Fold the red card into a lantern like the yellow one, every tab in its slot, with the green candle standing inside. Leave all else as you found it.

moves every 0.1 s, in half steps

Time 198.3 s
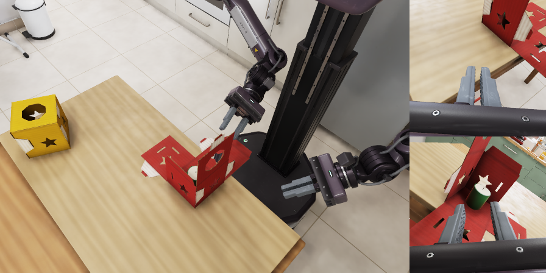C553 R528662379451516414425442532033e526609485 L560664335414550492491500600007e674587373

R491512539501478531500
R490512535501478531500
R490512535501478531500
R488512536499478531500
R488512538499478531500
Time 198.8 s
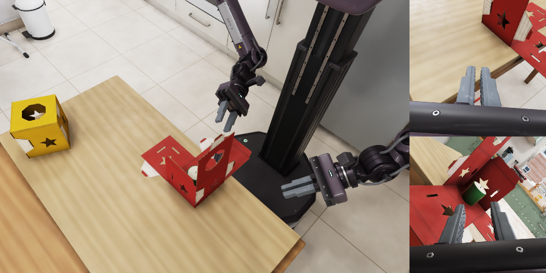C553 R525665388468504405440421517033e518605489 L560664335414550492491500600007e674587373

R490512537501478531500
R492512537500480529500
R490512535501480531500
R490512535501478531500
R490514535501478531500
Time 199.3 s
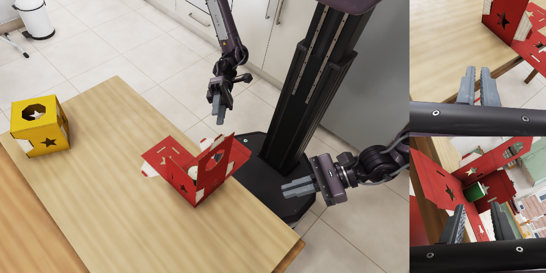C553 R522669398487499401463407506033e512602491 L560664335414550492491500600007e674587373

R491518533499478531500
R492524527499478531500e497500497
R495530515501478531500e502506489
R499534504501478531500
R501534496500480529500
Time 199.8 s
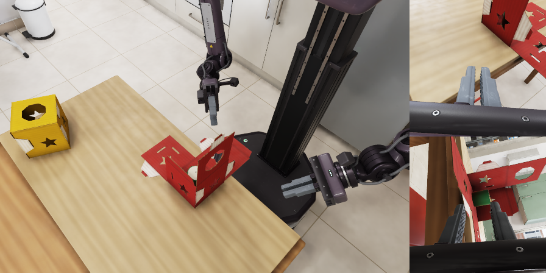C553 R520677402509499400492400501033e511603489 L560664335414550492491500600007e674587373

R503534487501486520500
R504530483501492512500
R506520474501496506500
R505508470
R503502479
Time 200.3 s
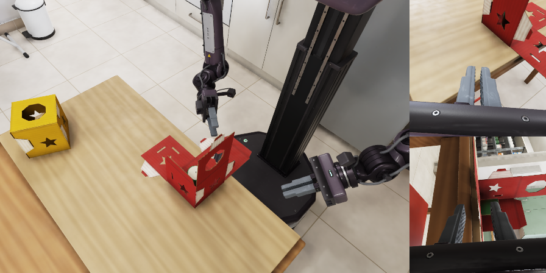C553 R522683396515500401500400500033e515607481 L560664335414550492491500600007e674587373

hold
hold
hold
R502498481
R503498460
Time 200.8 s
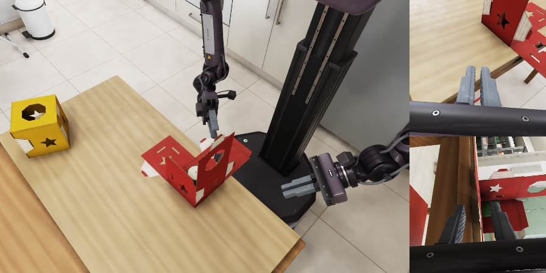C553 R522683392515500401500400500033e515607479 L560664335414550492491500600007e674587373

R505498452498498500500
R505498452
R505498452500498500500
R506498455
R505500470
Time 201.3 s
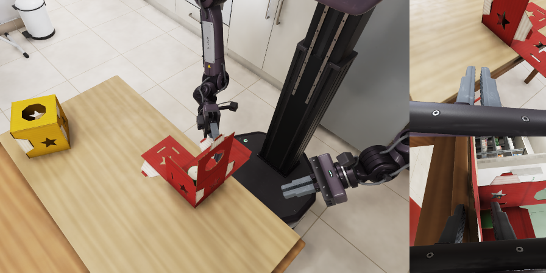C553 R523682379516500401500400500033e515609472 L560664335414550492491500600007e674587373

R503498485
R501500496
hold
hold
R500498502500500500467
hold
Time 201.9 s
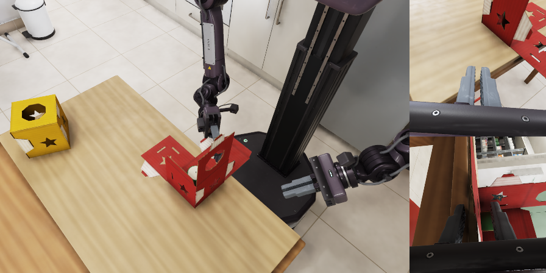C553 R523682378516500401500400500033e515609470 L560664335414550492491500600007e674587373

hold
hold
hold
hold
hold
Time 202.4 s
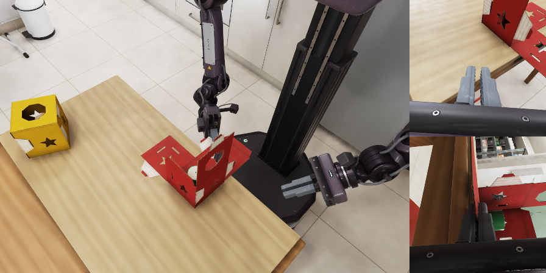C553 R523682378516500401500400500001e515609470 L560664335414550492491500600007e674587373

hold
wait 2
R498488500510500489500
R498480500521500477500
R496478501527498473500
R498478500527498473500
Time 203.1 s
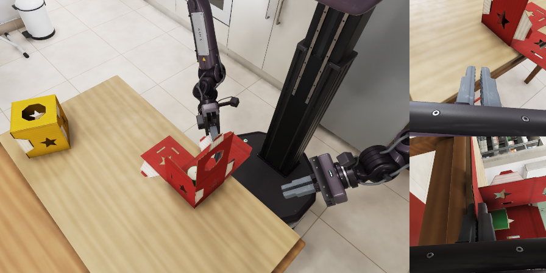C553 R523679377517511402486402486001e502602475 L560664335414550492491500600007e674587373

R498476499527500473500
R497478497527500473500
R495480495527500473500e452458507
R495480495524500472500e457460502 L497500505
R492480494525500474500e464462502 L481502515500494500500
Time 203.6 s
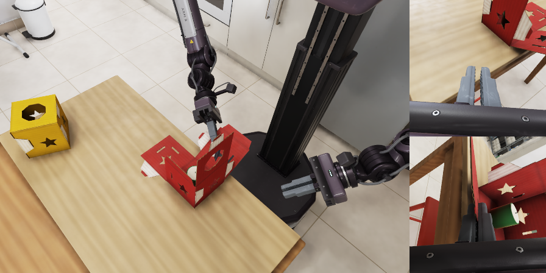C553 R521674376522530407462415463001e487590479 L560664336414550492491500600007e674587374

R492482492527498473500 L465506527500486500500
R489482490527498473500 L458508532500484500500
R489484490525500474500 L458508532498484500500
R488484491525500474500 L458508532498484500500
R489486488527500473500 L458510530500484500500
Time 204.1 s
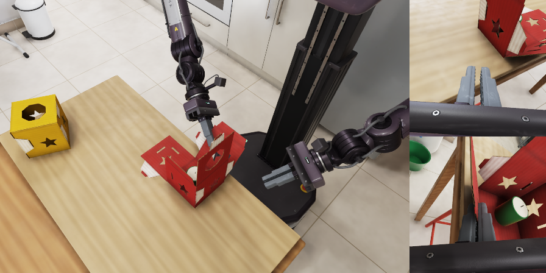C553 R519670374533546417443440444001e480581479 L549667343415549480477500597007e668594385

R487486487527500473500 L458510530500484500500
R487488487527500473500 L458508532500486500500
R487490487525500474500 L460508532500486500500
R489492488523500474500 L463508527500484500500
R494494493515500484500 L477506518
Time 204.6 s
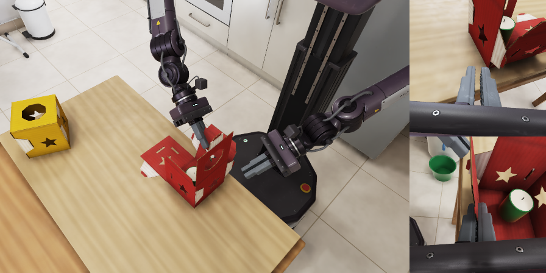C553 R515667370546555430432472433001e476576474 L537669351419550468463500593007e657600397

hold
L502498501500500500500
hold
hold
hold
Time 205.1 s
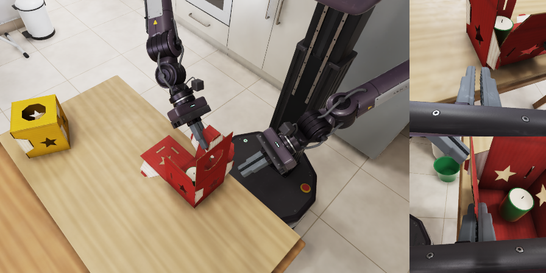C553 R514667370547555431431474432001e476576473 L536670352420550467462500592007e656601398

R504500499 L502498500
L503498497
hold
R504498499
hold
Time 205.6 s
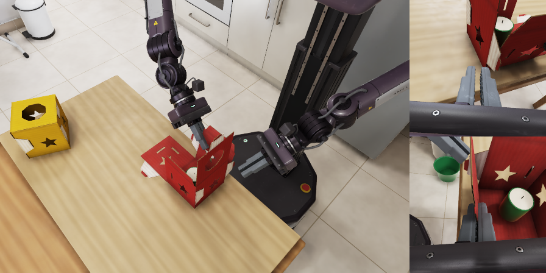C553 R515667369547555431431474432001e476576473 L536669352420550467462500592007e656601398

hold
L495500505
L488500511500502500500
L489500513
L493500514
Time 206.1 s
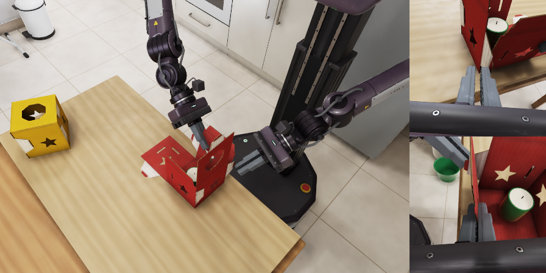C553 R515667369547555431431474432001e476576473 L534670354420550468463500593007e655601398

L495498515
L495498515
L495498515
L495500515
L497500507
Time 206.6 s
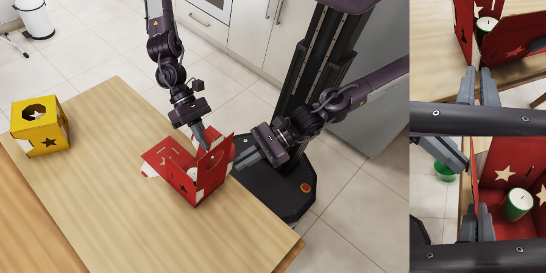C553 R515667369547555431431474432001e476576473 L533670357420550468463500593007e654602400

L497498503
L496498499
R502500500500500498500 L493500497
R498498499506500492500 L493500496
R495496495513498487500 L493498496
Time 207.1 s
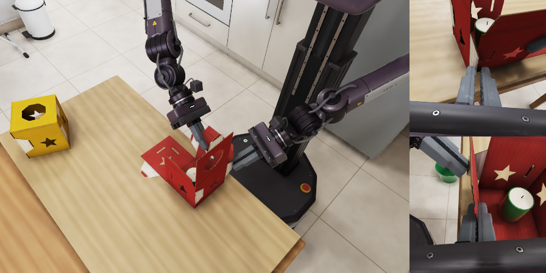C553 R514666369549556433430479432001e476576473 L531670357420550468463500593007e653602400

R494498493515498484500 L493498496
R494498491515500484500 L492498494
R494498491515500484500 L492498494
R496498493515498484500 L492498494
R499500496510498489500 L495498495
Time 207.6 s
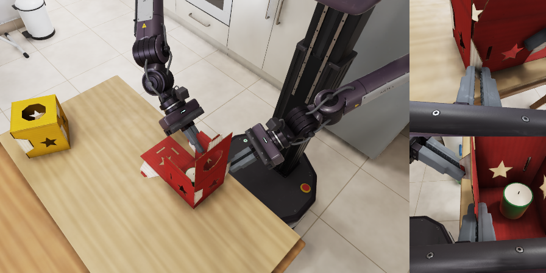C553 R511666366557557440428498430001e475576467 L529670356420550468463500593007e651603399

L495498495
hold
R505500505 L500500498
L507500504
L517500510
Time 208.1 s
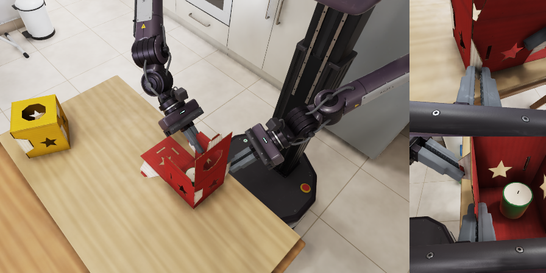C553 R512666366557557441428499430001e475576466 L529670356420550468463500593007e651603399

L522498515
L526498515500500500529
L522496499
L516496480500498500500
L512496471500496500500
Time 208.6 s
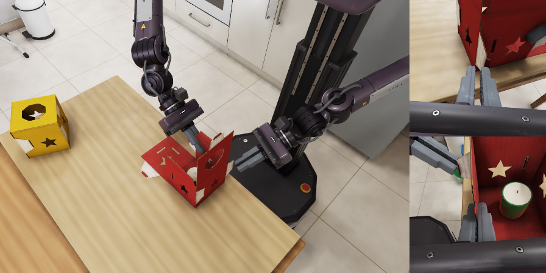C553 R512666367558557441429499430001e475576466 L534669355420550467462500592011e655601400

L513496468
L514496470500498500500
L512496473500496500500
L507496484
hold
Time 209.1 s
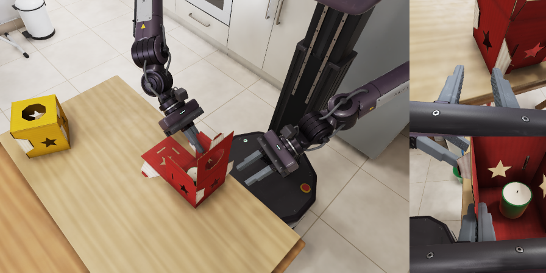C553 R512666367557557441429499430001e475576466 L537668348421550465459500591036e656601398

hold
hold
L482500512
L462500523
L464498523498498500500
L475498516
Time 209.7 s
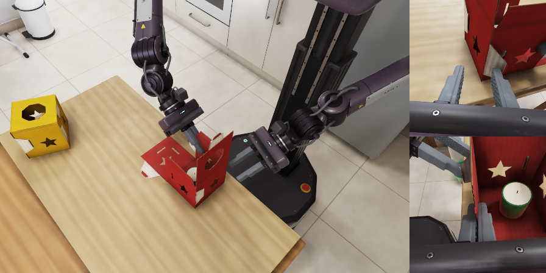C553 R512666367558557441429499430001e475576466 L531668352421550464459501591036e652603400

L482500512
L487500505
L489498498
L490498492
L494498491
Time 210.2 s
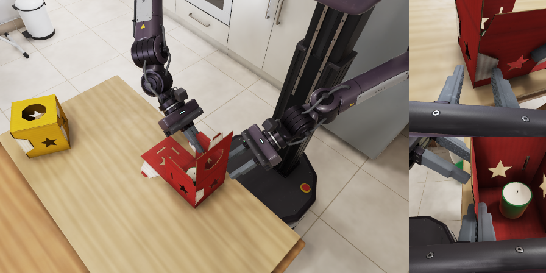C553 R512666366557557441429499430001e475576466 L526668353421550464459501591036e648605400

L498498490
L504498489
L509498486
hold
L507498496500502502500
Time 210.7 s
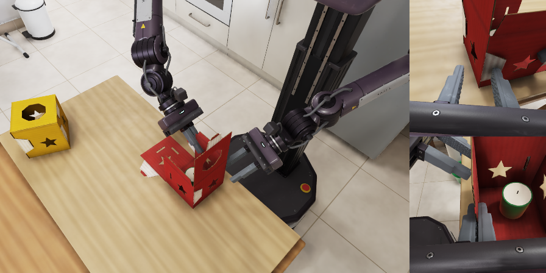C553 R511666366557557441428499431001e475576466 L527668350421550464459501591036e649605399

L525494511500514502500
L548490520500528500500
L556480501500536500500
R504498499500500500500 L553470480500536500500
L530478481502522500500
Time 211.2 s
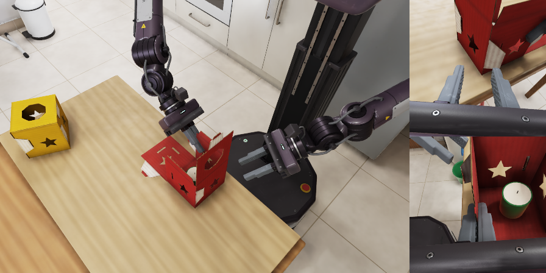C553 R512666367557557441429499430001e475576466 L538664350415550484482501598036e662598386

R500498500
L500498500
L500498502498500500500
hold
L502500501
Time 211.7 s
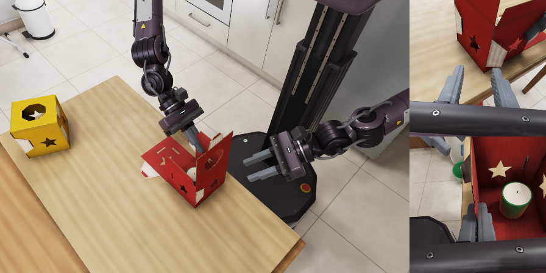C553 R512666367557557441429499430001e475576466 L539663349414550487486501599036e663598383

hold
hold
L496508511500500500509
L492514520
L491516523
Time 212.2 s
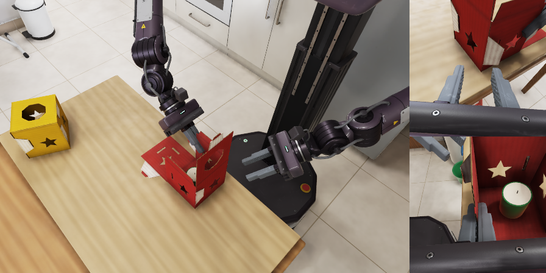C553 R512666366557557441429499430001e475576466 L538665351414550487486500599036e662598384

L489516523
L484514520
L477508518
L474504512
L471502509
